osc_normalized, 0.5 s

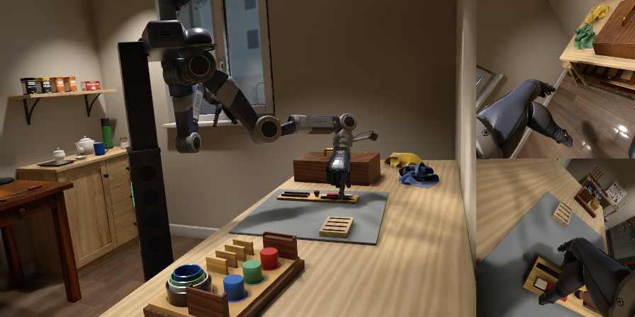R 510 -357 50, 5 4 -100, -72 -69 -7, 72, tips 15 -12 123, 15 106 124, 6 43 75, -10 40 66, -22 39 59. L 306 334 264, 0 0 -100, -97 -25 0, 96, tips 15 12 123, 21 -106 124, 4 -106 125, -13 -107 122, -28 -104 102. Base. Camera -220 -1501 432, 29 94 -18, 95 -31 -9

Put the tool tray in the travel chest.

[-0.025, 0.039, 0.071, 0.002, 0.003, 0.273, -0.01, -0.003, 0.113, 0.011, 0.000, -0.076, 0.013, 0.000, 0.000, 0.000, 0.000, 0.000, 0.000, 0.000, 0.000, 0.000, 0.000, 0.000, 0.000, 0.000, 0.000, 0.000, -1.00, 0.000, 0.000, 0.000, 0.000, 0.000, 0.000, 0.000, 0.000, 0.000, 0.000, 0.000, 0.000, 0.000, 0.000, 0.000, 0.000, 0.000, 0.000]
